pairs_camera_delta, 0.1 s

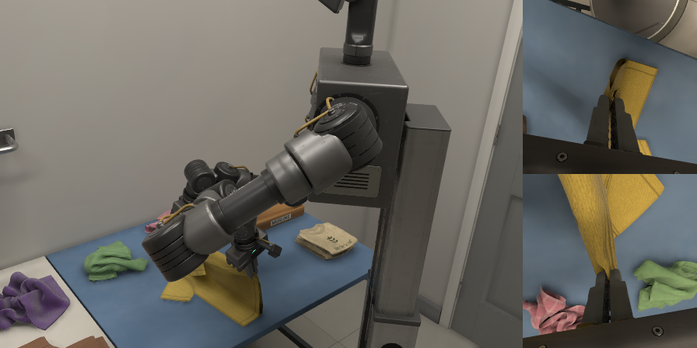R -229 177 1533, -27 82 50, -68 21 -70, 4. L -25 258 1357, 10 72 68, -68 55 -49, 5. Base. Camera 1755, 4 -91 -41

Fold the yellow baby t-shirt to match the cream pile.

R: position x=+4 y=-10 z=+0 rotation rx=+0.2 ry=-1.2 rz=+1.4 grip=-4 | L: position x=+6 y=-12 z=+2 rotation rx=-1.1 ry=-1.4 rz=+1.8 grip=-2 | base forward=+0 left=+0 turn_left=+0.0
